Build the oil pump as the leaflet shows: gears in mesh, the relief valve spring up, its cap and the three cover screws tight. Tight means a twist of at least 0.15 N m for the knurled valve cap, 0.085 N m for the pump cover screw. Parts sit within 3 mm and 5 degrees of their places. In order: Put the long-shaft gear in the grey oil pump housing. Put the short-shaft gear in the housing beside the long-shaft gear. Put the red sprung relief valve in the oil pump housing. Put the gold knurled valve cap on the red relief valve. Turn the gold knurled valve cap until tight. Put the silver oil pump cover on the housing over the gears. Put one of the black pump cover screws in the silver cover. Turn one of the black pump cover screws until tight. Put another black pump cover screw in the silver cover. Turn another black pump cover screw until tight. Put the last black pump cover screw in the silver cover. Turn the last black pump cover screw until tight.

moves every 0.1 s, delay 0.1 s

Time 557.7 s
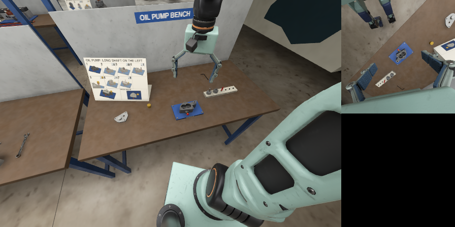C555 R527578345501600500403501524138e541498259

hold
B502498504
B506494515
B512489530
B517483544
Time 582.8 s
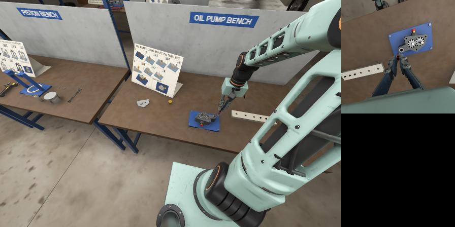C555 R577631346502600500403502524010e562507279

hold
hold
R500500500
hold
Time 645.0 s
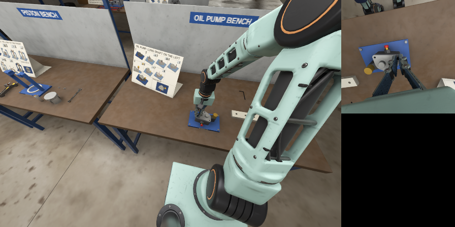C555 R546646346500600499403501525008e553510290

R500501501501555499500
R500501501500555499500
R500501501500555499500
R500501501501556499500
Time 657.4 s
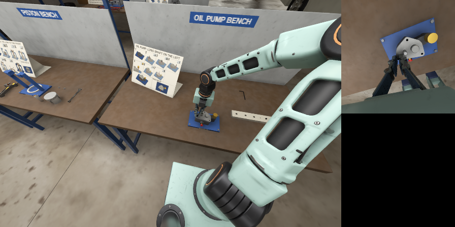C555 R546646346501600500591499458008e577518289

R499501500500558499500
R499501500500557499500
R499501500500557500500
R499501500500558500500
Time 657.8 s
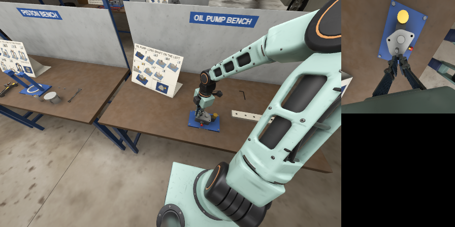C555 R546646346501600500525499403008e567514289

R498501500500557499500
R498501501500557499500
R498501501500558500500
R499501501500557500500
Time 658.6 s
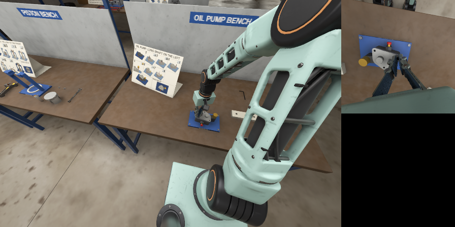C555 R546646346500600500400500493008e552510290

R499501502500558500500
R500501501501557500500
R500501501501557499500
R500501501500558499500
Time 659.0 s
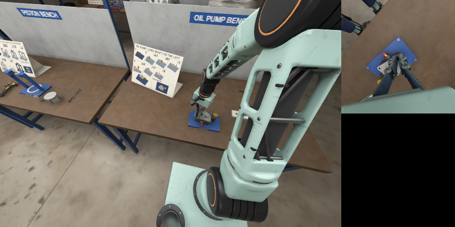C555 R546646346500600500431500572008e545509290

R500501501500558499500e488500501
R500500501501556499500
R500500501501544499500
R500500501500531500500
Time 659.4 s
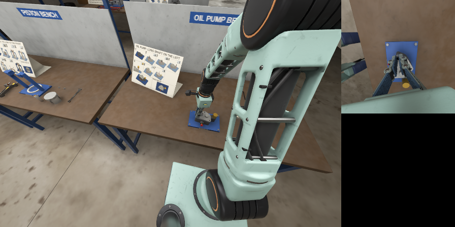C555 R546646346501600500508500600008e539509290

R501500500500516500500
hold
hold
R500500500500499500514
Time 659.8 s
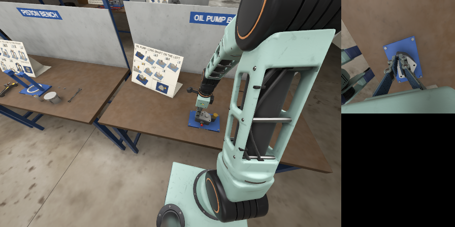C555 R546646346500600500529500596008e537509290

R500500500500499500506
hold
R500501500
R500500500500499500500
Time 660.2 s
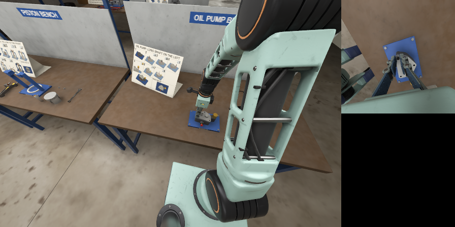C555 R546646346500600500528500596014e537510290

R499495500500492500500
R499490500500481500500
R500492499500464500500
R500495500500449500500
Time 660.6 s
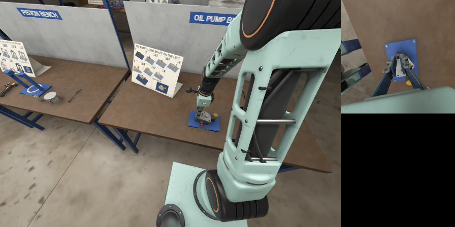C555 R546644346500600500508500600014e538509289

R500498500500443500500
R500500500499442500500
R500501500499441500500
R500500500500441501500
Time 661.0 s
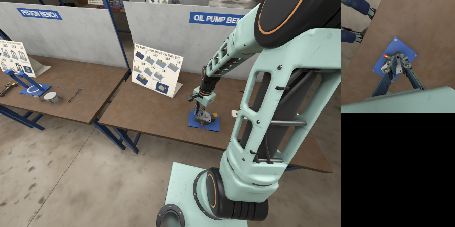C555 R546643346501600499430501571014e543508288

R500500500500442501500
R500500500500443500500
R499500500499441500500
R500500500499441500500
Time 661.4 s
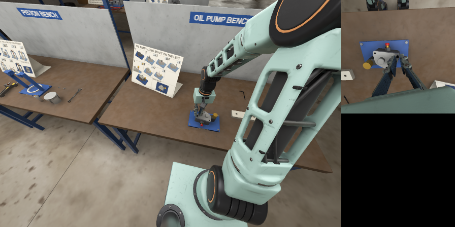C555 R546643346501600500401501490014e549508287

R500500500500443501500
R500500500500442501500
R500500500500442500500
R500500500500442500500
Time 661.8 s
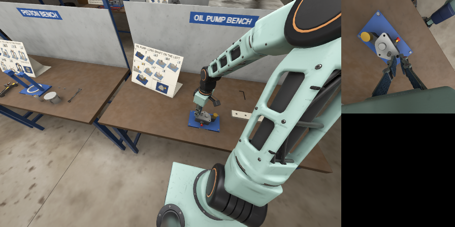C555 R546643346501600499445500416014e555509287

R500500500500442500500
R500501500500441500500e522506501
R500501500499442500500
R501500500499442501500
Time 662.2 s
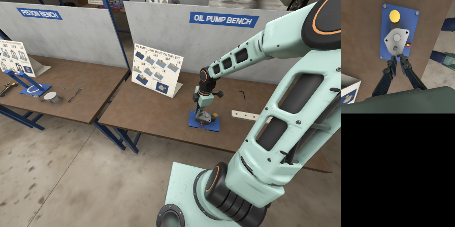C555 R546643346501600500530499405014e563511287

R500500500500442501500
R500500500500442501500
R500500500500442500500
R500501500500445500500
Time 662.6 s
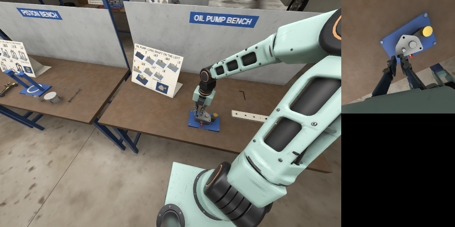C555 R546643346501600499593499463014e572515288

R501506500500457500500
R501510501500472501500
R501509500500484501500
R501504500500492500486
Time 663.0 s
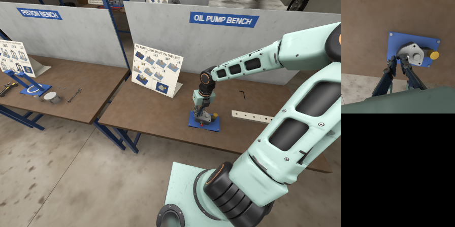C555 R546646346501600500598499519014e580519289

R500501500
hold
hold
hold
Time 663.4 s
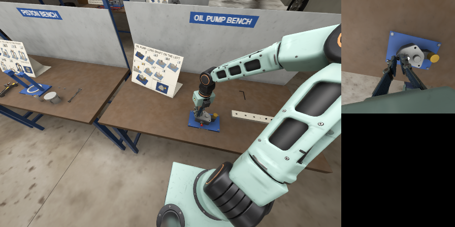C555 R546647346501600500597499524010e581520290

hold
hold
hold
R500500499500502500500
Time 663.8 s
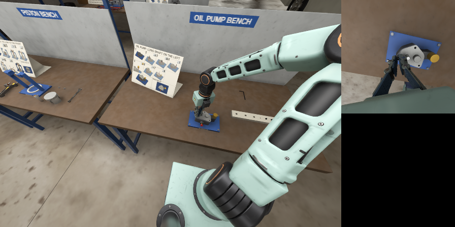C555 R546647347501600500597499523008e581520290

R500500499500511500500
R500500499500523500500
R500500499500538500500
R500500499500551500500
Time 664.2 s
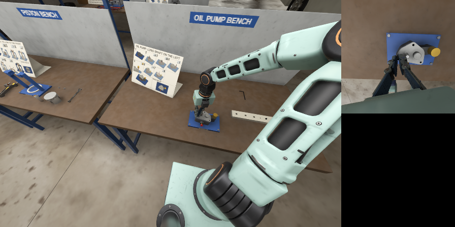C555 R546647346500600500600500499008e579519289

R499500499499558499500
R499500499499559499500
R499500499500558499500
R499500500500559499500
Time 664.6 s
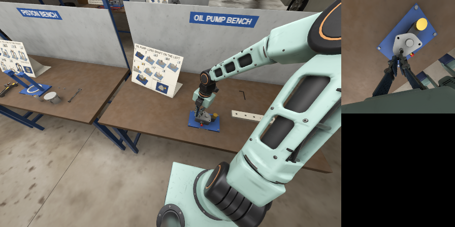C555 R546647346501600500565499424008e570515290

R498500500500559500500
R498500500500557500500
R498500500500557499500
R498500501500559499500
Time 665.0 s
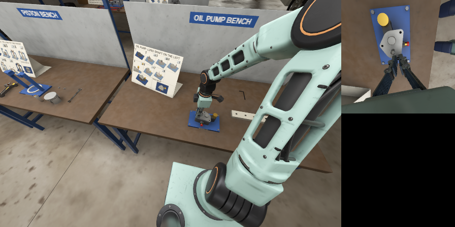C555 R546647346501600499482499402008e561512290

R498500501501558500500
R498500501501557500500
R498500501501558500500
R498500502500558500500
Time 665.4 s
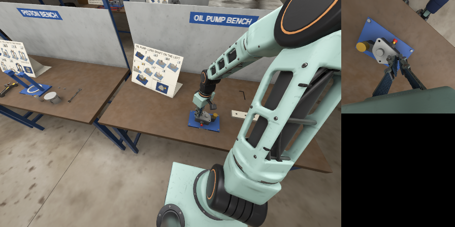C555 R546647346501600499413500451008e553510290

R499500502500558499500
R499500502501558499500
R499500502501558499500
R500500502501558500500
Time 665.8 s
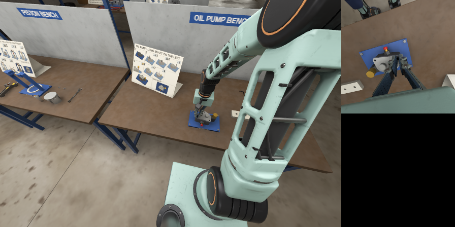C555 R546647346501600499407501535008e546510290

R500500502501558500500
R500500502501558499500
R500500501501558499500
R501500501501556499500
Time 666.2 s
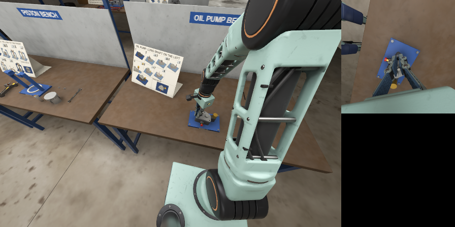C555 R546647346500600499468501595008e540510290

R501500501500545499500
R501500501500531499500
R501500500500516500500
hold
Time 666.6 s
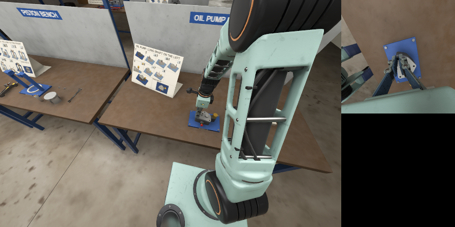C555 R546647346500600499527500596008e535510291

hold
R501500500500499499515
R501500500500499499506
R501500500500500500500
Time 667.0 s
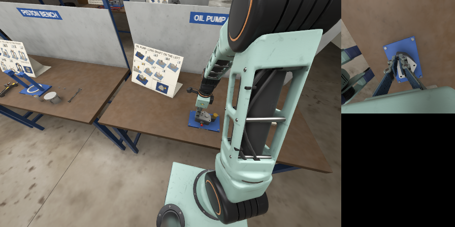C555 R546647346501600500528500596012e534510291

hold
R499499500500498500500
R499495500500491500500
R499491500500481500500
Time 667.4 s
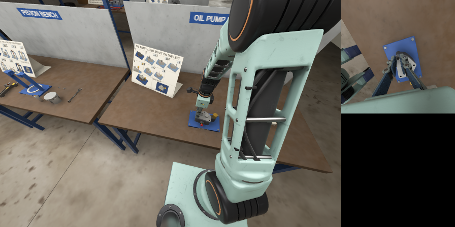C555 R546646346501600500526500597014e534510291

R499491499500464500500
R499495499500449500500
R500498500499443500500
R500500500499442500500
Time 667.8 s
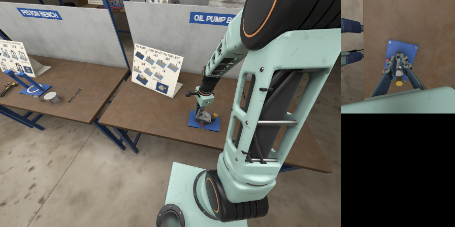C555 R546643346501600500466500594014e538508288

R500500500499442501500
R500500500500442501500
R500500500500443501500
R500500500500442500500e517501500
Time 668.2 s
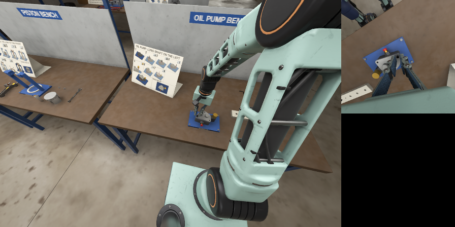C555 R546643346501600500410501544014e543508288

R500500500500441500500
R500501500499442500500
R499501500499442500500
R500500500500442501500
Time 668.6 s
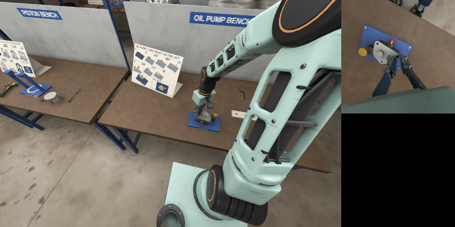C555 R546644346501600499415501448014e550509288

R501500500500442501500
R500500500499442500500
R499500500499442500500
R500500500500442501500
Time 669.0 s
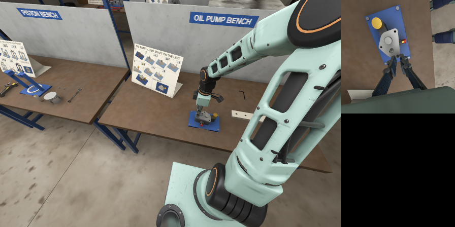C555 R545643346501600499486499401014e557510288

R501500500500442501500
R500500500500443500500
R499500500500442500500
R500501499500442501500
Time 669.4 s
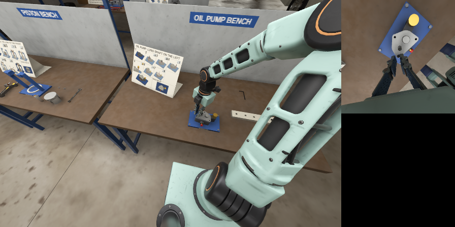C555 R546643346501600500568499426014e564512287

R501500500500442501500
R500501500500445500500
R500506501500457500500
R501511501500471501500
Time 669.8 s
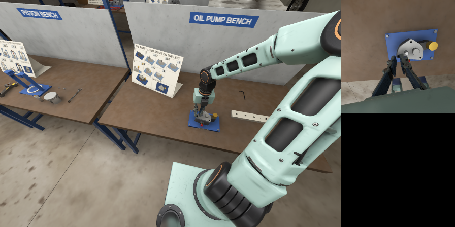C555 R546644346501600500600499502014e573515288

R501509500500484501500
R500505499500493500486
R500501500
R500500500500499500500
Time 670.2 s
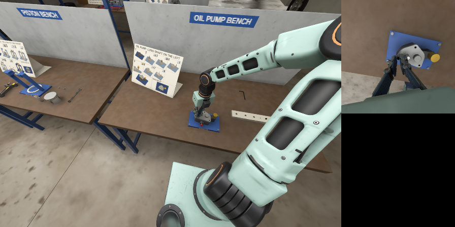C555 R546647346501600500597499523009e577518290

hold
hold
hold
R500500500500503500500
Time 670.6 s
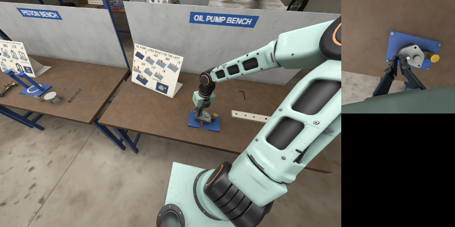C555 R546647346501600500597499524008e577518290

R500500500500512500500
R500500500500523500500
R500500500500538500500
R499500500500551500500
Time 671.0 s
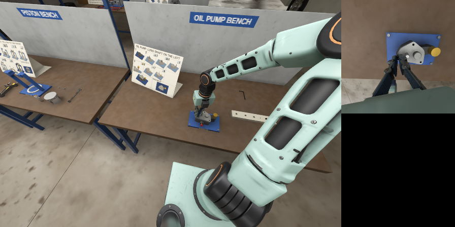C555 R546647346501600500600499498008e575517290

R499500500500556499500
R499500500500558499500
R499500500500558499500
R499500500500558500500
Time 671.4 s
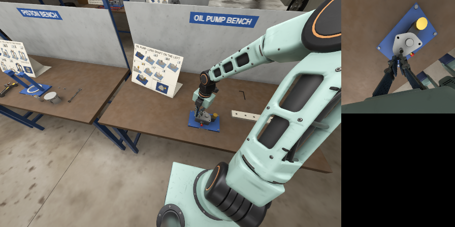C555 R546647346501600500564499424008e566514290

R499500500500558500500
R499500500500558499500
R499500500500557499500
R499500500500557500500
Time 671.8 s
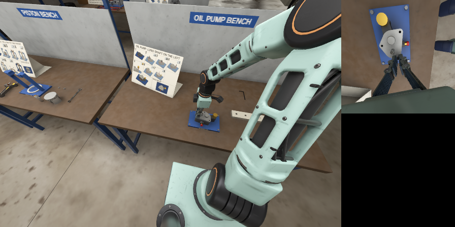C555 R546647346501600499481500402008e558511290

R499500500500557500500
R499500500500557499500
R499500500500557499500
R499500501500558500500
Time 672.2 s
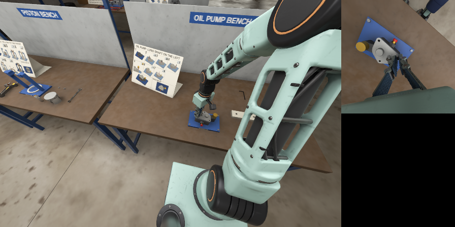C555 R546647346501600499413501451008e551510290

R499500501501558500500
R499500500501558500500
R499500500500558500500
R499500501500558500500
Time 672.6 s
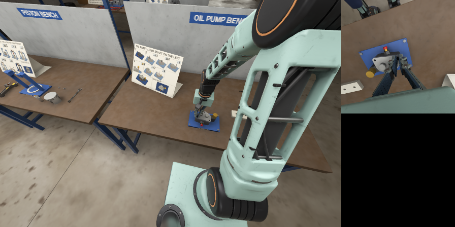C555 R546647346500600500407500536008e544510290

R499500500500558499500
R499500500500557499500
R499500500500557499500
R499500500501556500500
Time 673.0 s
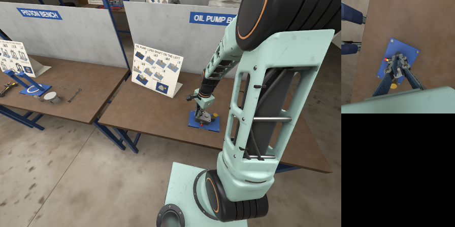C555 R546647346500600499468501595008e537510291

R500500500501544500500
R500500500500530500500
R500500500500516500500
hold
